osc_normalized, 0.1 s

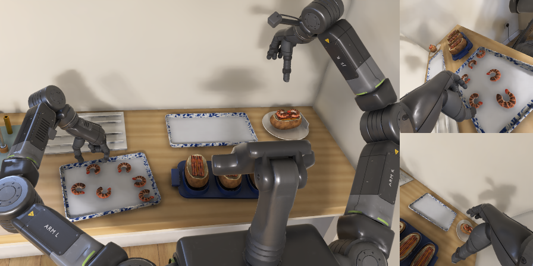R 560 -201 1227, 0 0 -100, 100 0 0, 96, tips 15 -12 123, 21 106 124, 4 106 125, -13 107 122, -28 104 102. L 562 307 916, 0 0 -100, 8 100 0, 33, tips 15 -14 124, 15 -80 125, 7 -43 74, -10 -40 67, -21 -39 60. Base. Camera -295 252 1732, 74 -22 -63, -20 -97 11

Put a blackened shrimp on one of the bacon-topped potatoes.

[0.000, 0.000, 0.000, 0.000, 0.000, 0.000, -1.00, 0.000, 0.000, 0.000, 0.000, 0.000, 0.000, 0.000, 0.000, 0.000, 0.000, 0.000, 0.000, 0.000, 0.000, 0.000, 0.000, -0.001, -0.068, -0.002, -0.013, -0.013, 0.31, 0.000, 0.000, 0.000, 0.000, 0.000, 0.000, 0.000, 0.000, 0.000, 0.000, 0.000, 0.000, 0.000, 0.000, 0.000, 0.000, 0.000, 0.000]
